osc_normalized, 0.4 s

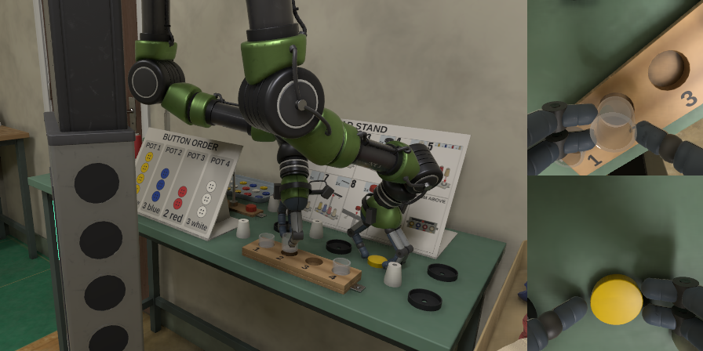R 434 -149 2, 1 -3 -100, 27 -96 3, 42, tips 0 -31 130, 12 29 131, -12 29 131. L 264 -62 45, 1 6 -100, -34 -94 -6, 27, tips 0 23 129, 12 -22 130, -12 -21 130. Base. Camera -186 -779 429, 45 85 -27, 89 -46 3

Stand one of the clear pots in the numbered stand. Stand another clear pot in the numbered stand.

[0.004, 0.002, 0.003, 0.000, 0.000, 0.000, 0.54, 0.000, 0.028, -0.004, 0.000, -0.040, 0.001, 0.000, -0.041, 0.001, 0.000, -0.002, -0.083, 0.000, 0.000, 0.000, 0.80, 0.000, 0.000, 0.000, 0.000, 0.000, 0.000, 0.000, 0.000, 0.000, 0.000, 0.000, 0.000]
